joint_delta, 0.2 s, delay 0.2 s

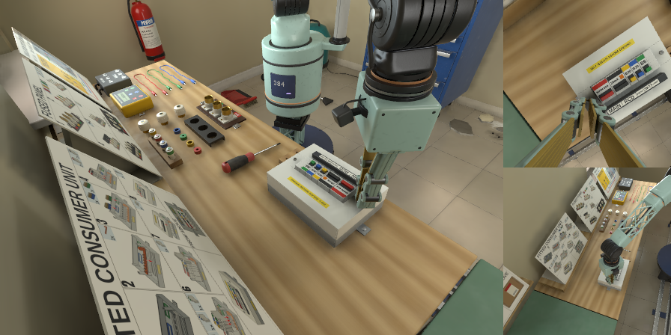R joints -30 51 71 0 58 -82, 859 471 93, 0 0 -100, -93 -37 0, 8. Torso joints 41. Base. Camera 1275 465 534, -63 -39 -67, -44 89 -10

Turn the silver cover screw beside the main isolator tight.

R501502495497500882497
